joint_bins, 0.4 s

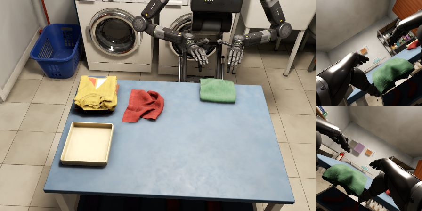R joints 8 41 -61 124 -74 -51 97, 394 -77 50, 82 24 -53, 51 12 85, 96, tips 15 -12 123, 21 106 124, 4 106 125, -12 107 122, -28 104 102. L joints 6 37 -60 123 -75 -50 94, 394 63 51, 82 -24 -52, -51 12 -85, 96, tips 15 12 123, 21 -105 124, 4 -106 125, -13 -107 122, -27 -101 104. Torso joints 287. Base. Camera 1620 -280 1034, -69 -2 -73, -4 100 2

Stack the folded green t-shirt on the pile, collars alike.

120 120 116 91 60 109 184 255 128 128 128 128 128 128 128 128 128 128 128 128 128 128 128 121 122 115 91 58 109 187 255 128 128 128 128 128 128 128 128 128 128 128 128 128 128 128 128 128 128 128
